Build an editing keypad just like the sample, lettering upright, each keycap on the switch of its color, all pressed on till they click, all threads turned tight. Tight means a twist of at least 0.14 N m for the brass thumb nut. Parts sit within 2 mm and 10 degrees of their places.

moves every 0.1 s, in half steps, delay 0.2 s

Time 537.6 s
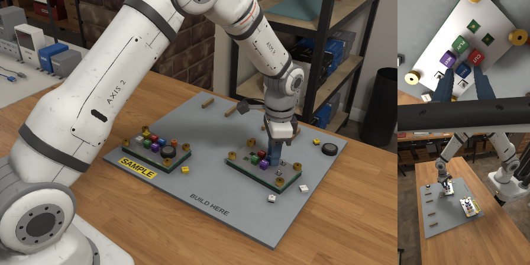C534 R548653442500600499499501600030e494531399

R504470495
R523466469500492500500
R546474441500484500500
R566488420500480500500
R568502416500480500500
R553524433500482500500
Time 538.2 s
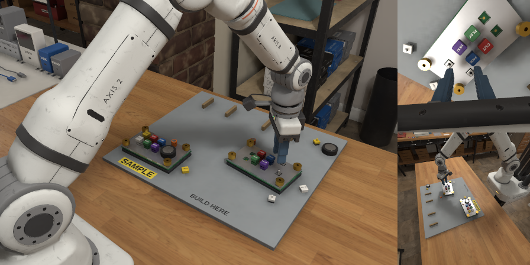C534 R552647436500600499493501600030e494528395

R533538457499488498500
R516530481
R505512494
R502500499500500500500
hold
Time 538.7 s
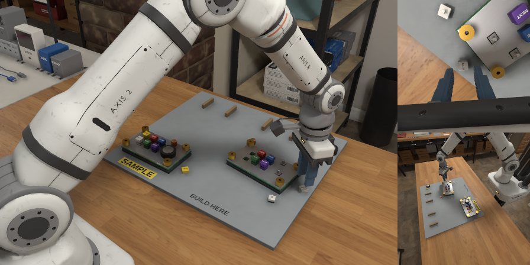C534 R563652422500600499481501598030e502532389

hold
R500516500
R500532500
R500536500500502500500
R500526500
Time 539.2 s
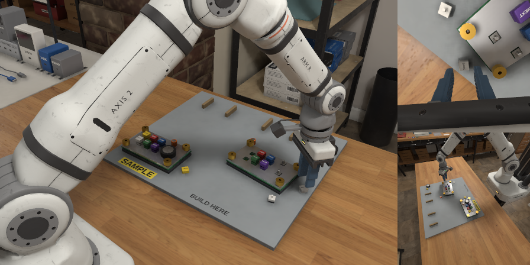C534 R564653421500600500481501598030e502533389

R497514500
R499508498
R500504500
hold
R500500500500500500478
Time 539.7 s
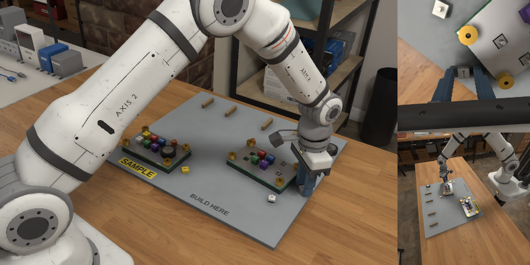C534 R564659421500600499481501598030e504536390

hold
hold
hold
hold
hold
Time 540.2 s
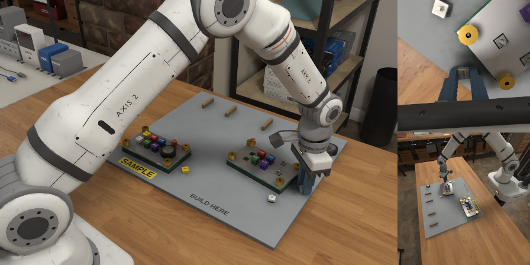C534 R564660421500600499481501598018e505536390

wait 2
R500494500
R497486500
R493462497500504500500
R483440493500512500500
R461434483500526500500
R441446475500540500500
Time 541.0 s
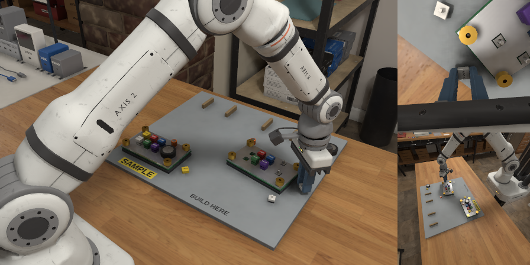C534 R563655421500600500483501599017e501531388

R427464468500552500500
R423480466500556503500
R436500472500546503500
R457514481498532501500
R479514491500516500500
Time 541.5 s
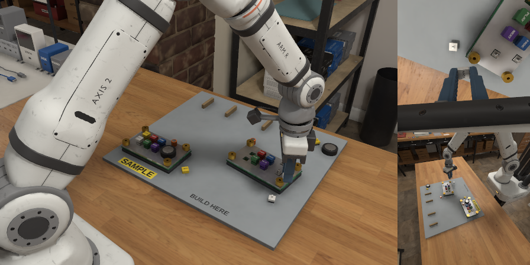C534 R548644415501600500518500598017e490520383

hold
hold
hold
R500522500
R500540500500498500500
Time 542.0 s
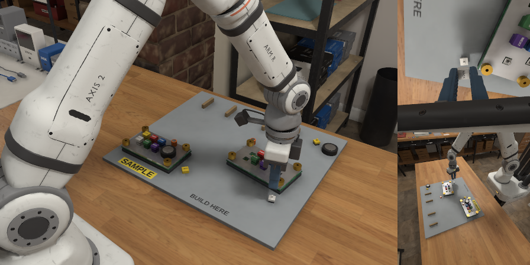C534 R543646412500600500533500595017e488518382

R500540500
R501528502
R500516500
R500512500
R500508500
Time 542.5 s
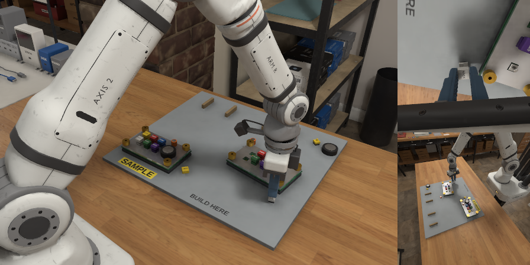C534 R543654413500600499532501595017e493522385

R500508500
R500508500
R500510500
R500516500
R500518500
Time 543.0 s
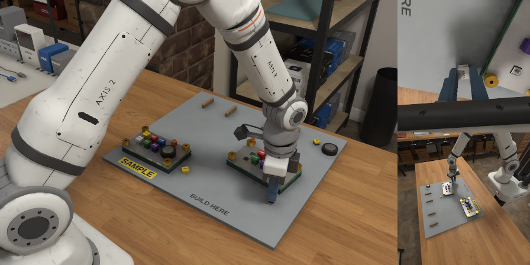C534 R543656413500600499532500595017e493523385

R500518500
hold
hold
R499508498
R499494498
R499472498
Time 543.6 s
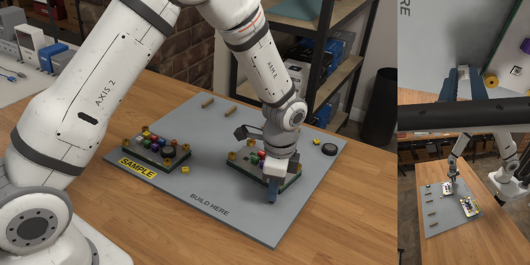C534 R543656413500600500532500595017e494523386

R498450504
R493434522500508500500
R485432545500518500500
R472452576500528500500
R464476599500536500500
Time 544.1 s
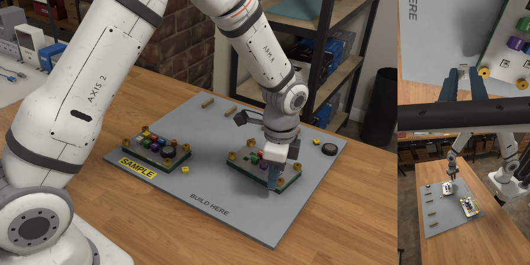C534 R542646415500600500535500594017e489519384

R460490611501542502500
R464496609501542502500
R470508587501534502500
R478520562501524502500
R489518532
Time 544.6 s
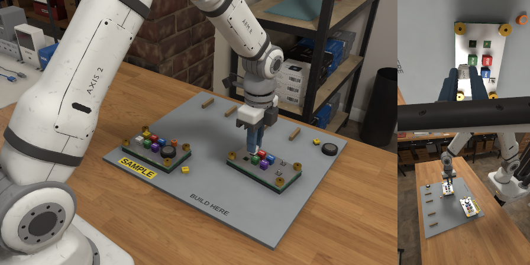C534 R533641440500600499564501577017e482519393

R495506511502504499500
hold
hold
hold
hold
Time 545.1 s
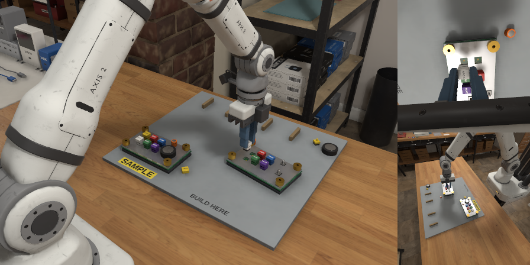C534 R531643446500600500570500572017e482522398

R502516499
R502532499
R502536499
R500526500
R500516500
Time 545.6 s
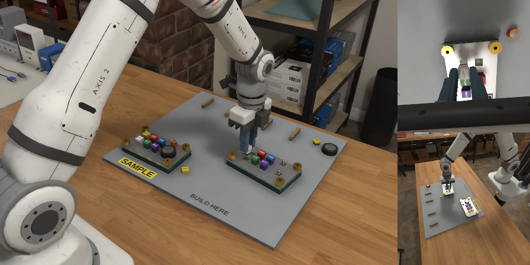C534 R532648446500600500569500572017e484524400

R500510500
R500508500
R499508498
R500510500
R500514500
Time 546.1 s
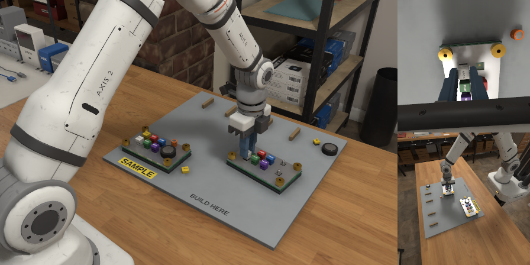C534 R531651446500600500569500572017e485526401

R500518500
R500522500
R500522500
hold
hold
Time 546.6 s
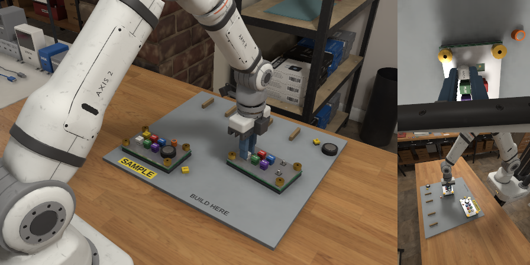C534 R531652446500600500569500572018e485526401

R500508500
R500496500
R500494500
hold
hold
R500494500500500500510
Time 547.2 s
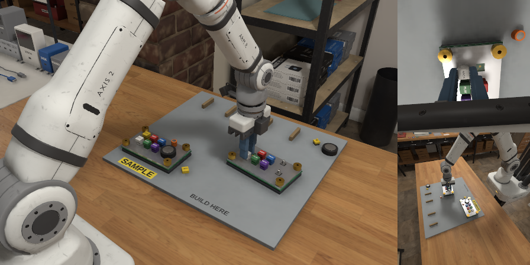C534 R531652446500600500569500572017e485526401

R500494500500500500506
hold
R499496498
hold
hold
hold
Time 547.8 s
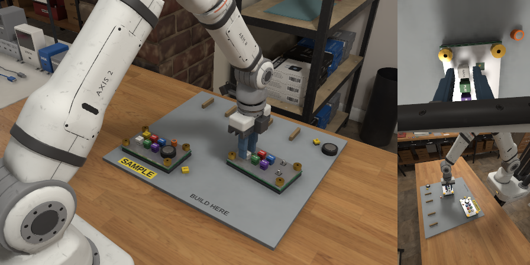C534 R531651446500600500569500572027e485526401

hold
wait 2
R500490500
R493480497500498500514
R461474493500494500500
R422478486500492500500
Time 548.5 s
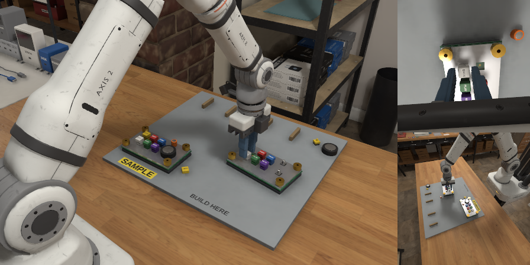C534 R531650446500600500569500572023e485526401

R394486481500488500500
R385494478500486500500
R382502478498486501500
R385508478498488501500
R410524483501490502500
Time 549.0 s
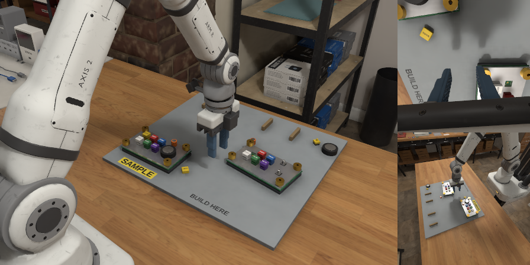C534 R509646442500600500562500578037e473517397

R443538489501492502500
R475530496
hold
R497500500
hold
